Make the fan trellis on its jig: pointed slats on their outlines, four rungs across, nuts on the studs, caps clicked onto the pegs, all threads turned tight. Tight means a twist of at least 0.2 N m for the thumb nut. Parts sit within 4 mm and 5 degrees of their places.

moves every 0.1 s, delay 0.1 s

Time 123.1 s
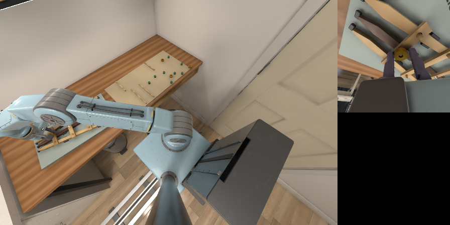C564 R336653287500600500486500599031e413577295

R506500503500447501500
R505500505500448501500e503496516
R505500505500448500500e502499516
R504500507500447500500e502500515
R502500507500449500500e502501512
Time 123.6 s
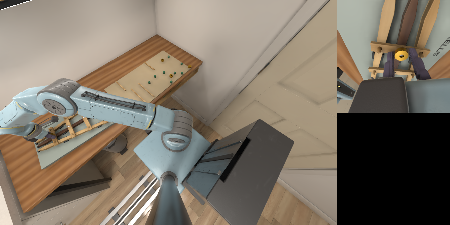C564 R339653289500600499408500540031e415574302

R501500507500451500500e500503511
R499501506500451500500e501505511
R498500506500453501500
R497500504500469500500
R498500500500488500469
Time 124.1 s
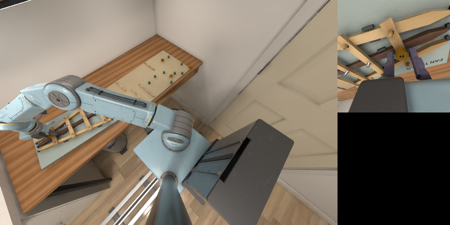C564 R339653292499600500412499453031e415576308

hold
R499500500
hold
R500500500500502500500
R501500499500517500500
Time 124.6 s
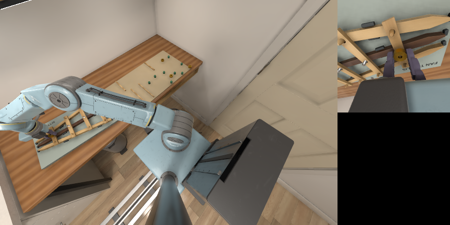C564 R338653292500600499414499449025e415577308

R501500497500536500500
R501500495500546500500
R500500495500550500500
R499500495500551500500
R498500495500551500500
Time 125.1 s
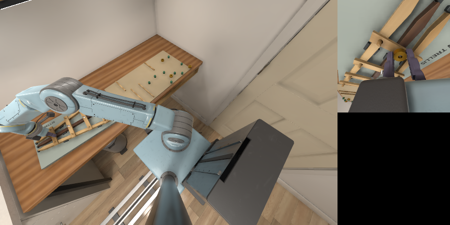C564 R338653290500600499402500521025e415575305

R497500495500551500500
R496500496500552500500
R496500496500553500500
R495500497500554500500
R495500499499553500500
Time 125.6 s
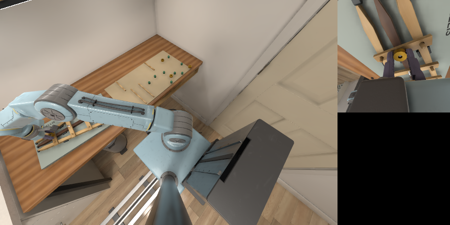C564 R337653288499600500464500593025e414575298

R494500500499553500500
R494500501500555499500
R494500502500556500500e497509495
R495500503500556500500e498507497
R496500504499555500500e498506495
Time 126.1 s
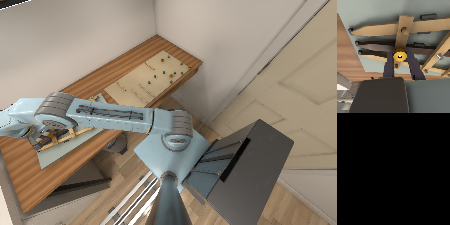C564 R334653288500600500562500578025e412579293

R497500505499554500500
R498500505499554500500
R499500505499553501500
R500500506500553501500
R501500506500554500500
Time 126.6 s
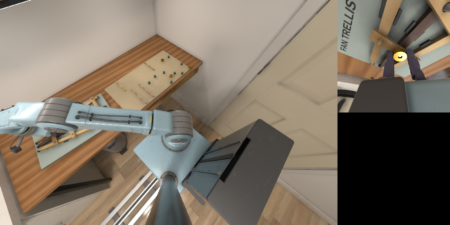C564 R332653291500600500599500487025e411581290

R502500505499553500500
R503500504499552500500
R504500504500554500500
R505500503500552500500
R505500502500551500500
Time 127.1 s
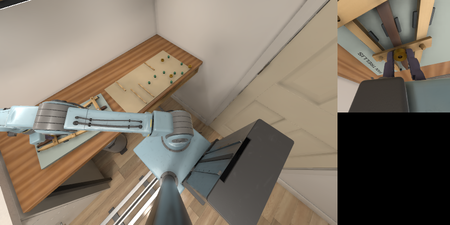C564 R334654293500600500542500409025e412580286

R504499501500535500500
R501499500500515500500
R500499500
hold
hold
hold
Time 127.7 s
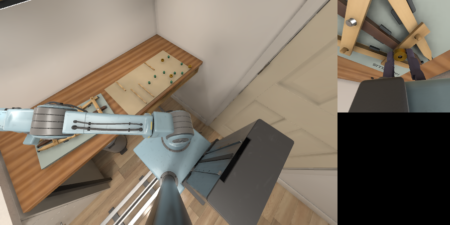C564 R335654294500600500501500400025e413578283

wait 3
R500499500500500500510
R500499500500500500506
hold
R500500500
R500500501500499500500
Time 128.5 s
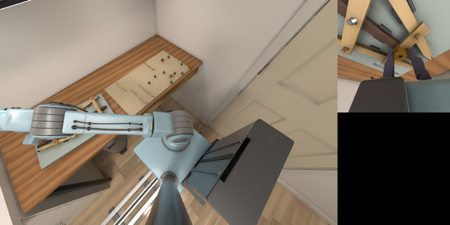C564 R335653294500600500501500400031e413578283

R500500502500496500500
R498500502500489500500
R496500500500472500500
R495500499500457500500
R494500497500450500500
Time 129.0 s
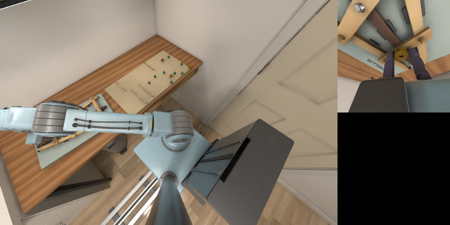C564 R334653294500600500532500405031e412579285

R494501496500448500500
R495501495500447500500
R497500494500447500500
R498499493500447501500
R499500493500448500500
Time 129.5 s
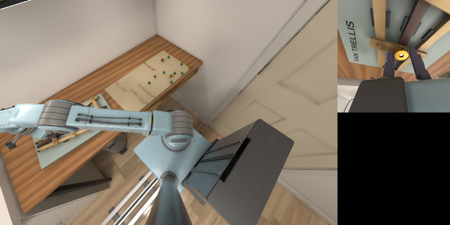C564 R332653292500600499597500475031e411583289

R501500493501446500500
R502501493501446500500
R504500494500446500500
R505500495500446500500
R506499496500445500500
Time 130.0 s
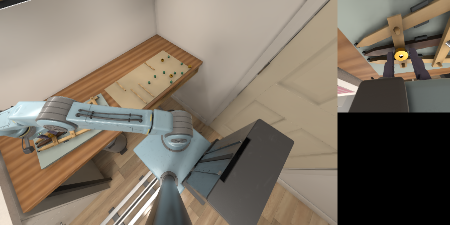C564 R333653288500600500572500570031e412581291

R507500496500444500500e503491511
R507500498500445501500
R507500500500446501500
R507500501500446500500
R507501503500446500500
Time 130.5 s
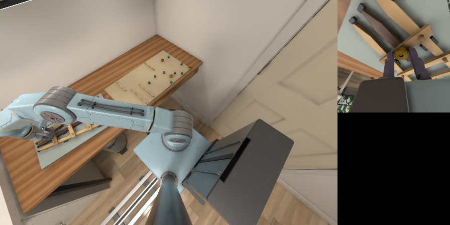C564 R336653287499600499475500597031e413576296

R506500505500446500500
R505499505500448500500
R504500506500447500500
R502500507500448501500
R501501506500450500500
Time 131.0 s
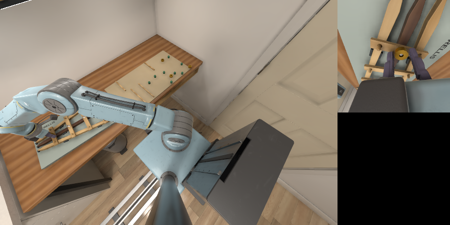C564 R339653290500600499404500529031e415574303

R500501506500451500500
R499500506500452500500
R498499505500462500500
R497500502500480500500
R498501499500494500469
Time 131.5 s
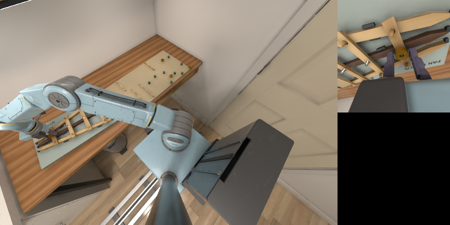C564 R339653292500600500413500450031e415576308

R499500499
hold
hold
hold
hold
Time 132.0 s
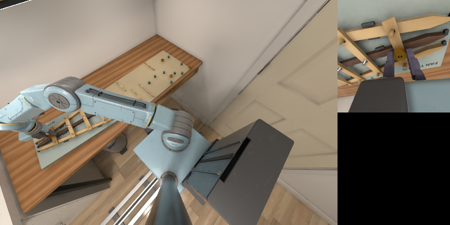C564 R338653292500600500414500448025e415577307

R500500499500509500500
R501500497500528500500
R501500495500542500500
R501500495500547500500
R500500495500550500500
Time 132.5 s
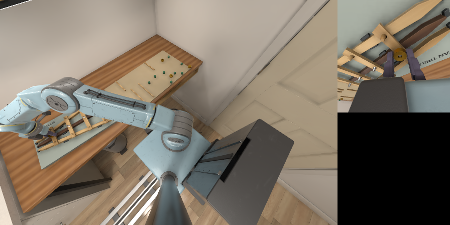C564 R339653291500600500400500492025e415576306

R499500494500552500500
R497500495500553500500
R496500495500554500500
R495500496500554500500
R495500497500552500500
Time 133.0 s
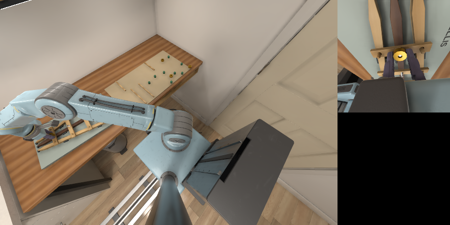C564 R337653288500600500439500579025e414575299

R494500498500553500500
R494500499500552500500
R494500500500553500500
R494500502500554500500
R495500503499554500500
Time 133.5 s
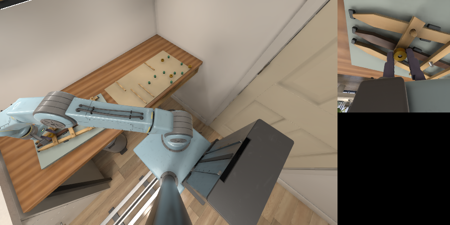C564 R334653288500600500535500594025e413578293

R496500504499552500500
R496500504500552500500
R497500505500554500500
R498500505499551500500
R499500505499549500500
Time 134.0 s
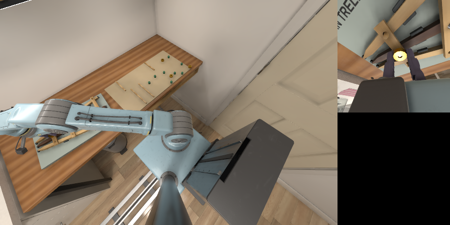C564 R332654290500600500598500520025e411582289

R500500505500542501500
R501500503500530501500
R501500502499521500500
R500500502499517500500
R500500502500517500500
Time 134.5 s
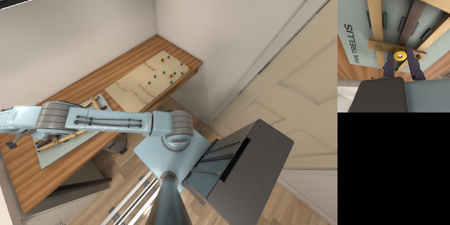C564 R332654292500600500591500459025e411582287

R501500502500517500500
R501500502500515500500
R500500500500497500500
hold
hold
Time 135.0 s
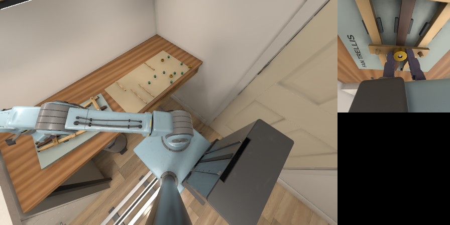C564 R333654292500600500585500447025e411581287

hold
hold
R500500500500502500500
R500500501500504500500
R500500500500504500500
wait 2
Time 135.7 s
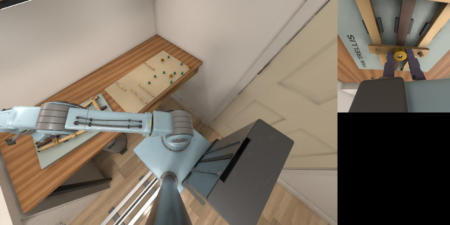C564 R333654292500600500583500444025e411582287

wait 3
R500501500
hold
hold
R500501500500504500500
R500501500500506500500
R500501500500505500500
hold
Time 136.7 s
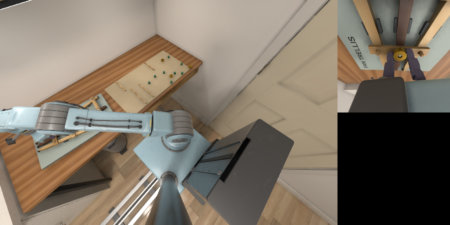C564 R333654292500600500581500441025e411582286

hold
R500501500500502500512
hold
hold
hold
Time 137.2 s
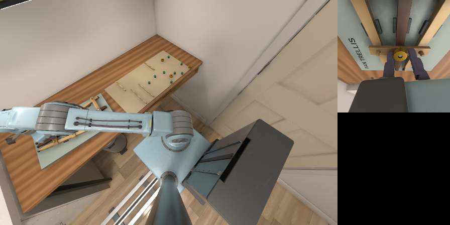C564 R333654292500600500579500439035e411582286

R499499501
R497498502
R497495503
R499490501
R505483504501498500500
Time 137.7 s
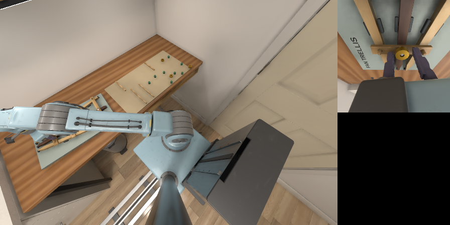C564 R332653293500600500579500439037e411583287

R515479510501496500500
R526482517500492500496
R535491522500489500500
R539498524500487499500
R545500528500483499500
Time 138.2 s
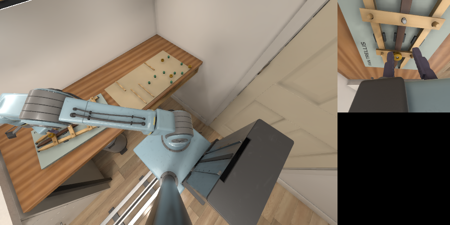C564 R342645300499600500586501448037e418565289

R551501533500479499500
R555500535500478500500
R556501535500478500500
R556501535500478499500
R555501535500477499500
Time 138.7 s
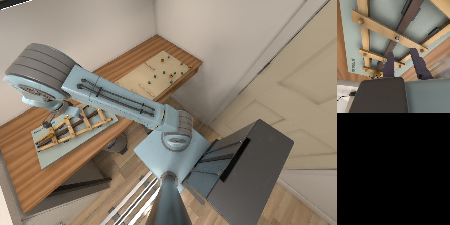C564 R370645318499600500599501484033e433544301

R555501535500477499500
R556501535500478499500
R555500535500478499500
R555500535500477499500
R555501535500477499500
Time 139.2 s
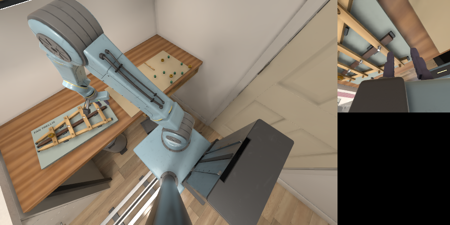C564 R400645337499600500596501528033e450532316

R556501535500478500500
R556500535500478500500
R556501535500477499500e538493528
R554501535501477499500
R554501535500478500500
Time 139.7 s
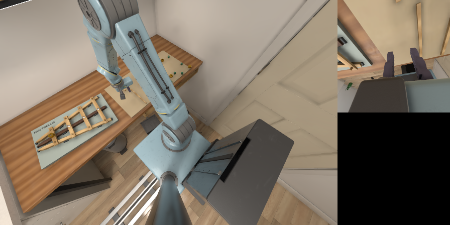C564 R431646357500600500575500566033e469527332

R555500534500477500500
R555500535500477500500
R555501535500477500500
R555501535500478500500
R556501535501478500500
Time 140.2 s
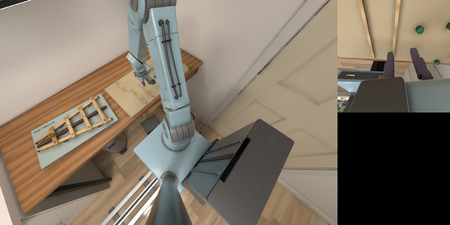C564 R461646376499600500540500592033e491526344

R556500535501477500500
R555501535500477499500
R554501534500477499500
R548504530500477500500
R539508525500479500500
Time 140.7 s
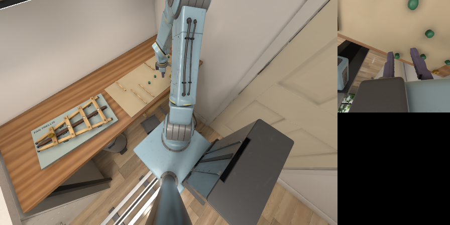C564 R491646395500600500498500600033e515530352

R526513518500483500500
R513516509500488500500
R505512502501494500500
R501505500501498500500
R500500500
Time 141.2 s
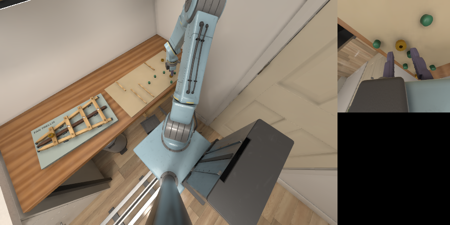C564 R504653403500600500471500596033e525536358

hold
hold
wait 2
R500508501500501500500
R499516502500502500500
R499519503499502500500
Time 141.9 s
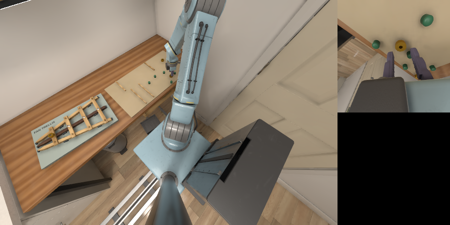C564 R504654404500600501471499596033e525537359

R499516502
R500510501
R499503501
hold
hold
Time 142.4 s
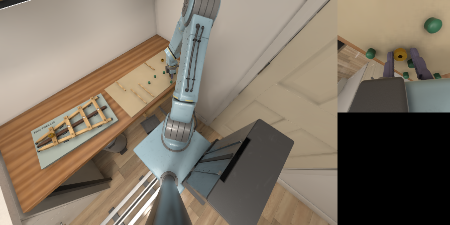C564 R503661405500600500473500596033e524542364

R500500500500500500467
hold
hold
hold
hold
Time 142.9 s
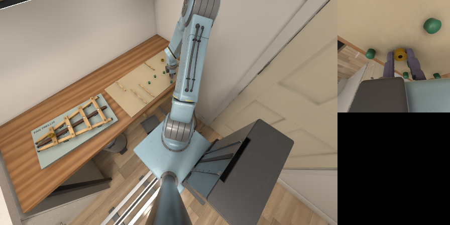C564 R503661405500600500473500596026e524542364

hold
hold
hold
R500490500
R500478500
R497468498501498500500
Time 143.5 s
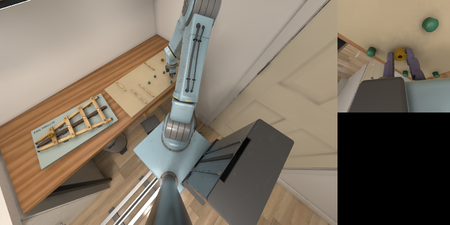C564 R503658405500600500473500596025e524541363

R492465494500495500500
R475471484500490500500
R459482474500486500500
R451493468500485500500
R449499466499484500500e476493494
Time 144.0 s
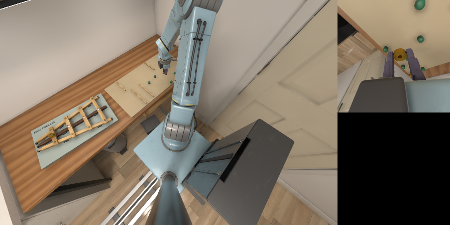C564 R490643396500600501457499590025e520530352

R448501466499483500500e475496497
R449501467500484500500e472497497
R448501465500483500500
R449501466500483500500
R448501466500483501500
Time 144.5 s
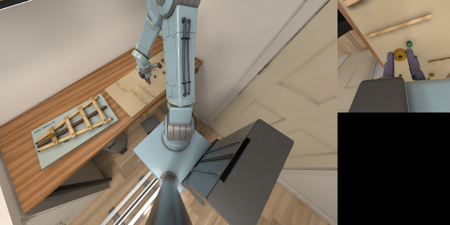C564 R462644377500600500430500572025e504528349

R448501467500484501500
R448501466500483500500
R448501466500483500500
R449500466500484500500
R448500466500484500500
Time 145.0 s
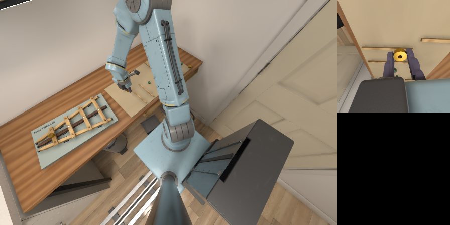C564 R433645358500600500411500546025e486529347

R448501466500483500500
R449501466499483501500
R448501465499483501500
R449501466500483500500
R448501466500483500500
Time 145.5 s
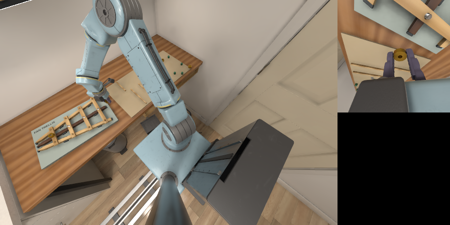C564 R405645339500600499401500515025e466536344

R449501466500484500500
R448501466500483501500
R448500466500483501500e464525488
R450500467500483500500
R451501468500483500500
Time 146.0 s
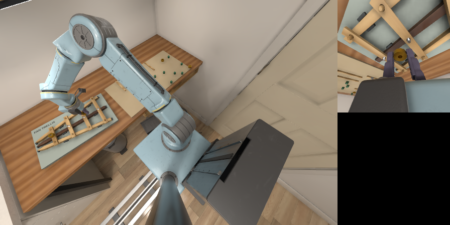C564 R376645320500600499401500483025e445548338

R458501472500484501500
R466501477500486501500
R475500484500489501500
R483500489500493500500
R492500495500497500500
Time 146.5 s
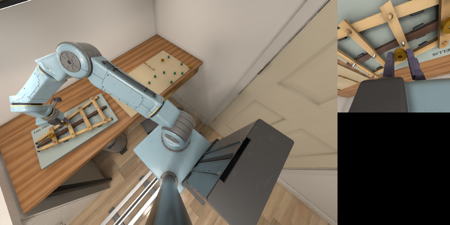C564 R357646307500600500409500458025e430560329

hold
hold
hold
R500499500
hold
hold
